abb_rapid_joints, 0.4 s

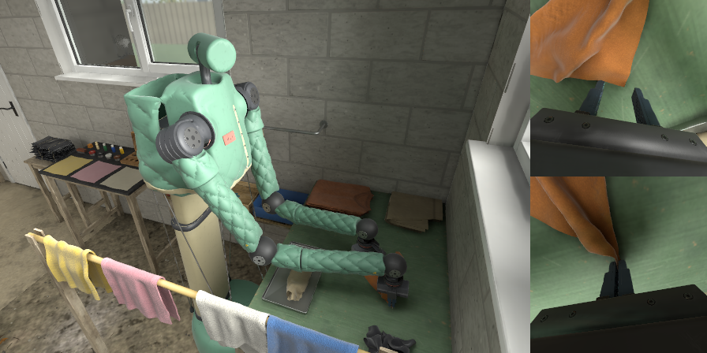R joints 25 -4 -8 71 -1 -91 -81, 859 -118 834, 10 0 -99, 99 1 10, 3. L joints 14 -7 -15 88 -5 -101 -31, 726 38 847, 4 2 -100, -72 -69 -4, 47. Torso joints 944. Base. Camera 780 -1052 1974, -36 77 -53, 92 39 -6
T_ROB_R: MoveAbsJ [25.5,-4.4,-7.9,71.3,-1.4,-90.8,-81.5], vmax, fine, tool0;
T_ROB_R: g_MoveTo 2.6;
T_ROB_L: MoveAbsJ [13.9,-6.9,-15.0,88.2,-5.0,-101.2,-31.0], vmax, fine, tool0;
T_ROB_L: g_MoveTo 46.6;
Set_torso [943.7];
Set_base [0.0,0.0,0.0];

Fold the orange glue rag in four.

T_ROB_R: MoveAbsJ [25.5,-4.4,-7.9,71.3,-1.4,-90.9,-81.5], vmax, fine, tool0;
T_ROB_R: g_MoveTo 3.8;
T_ROB_L: MoveAbsJ [14.0,-6.8,-15.3,85.4,-4.9,-99.0,-31.0], vmax, fine, tool0;
Set_base [-0.1,0.0,0.0];
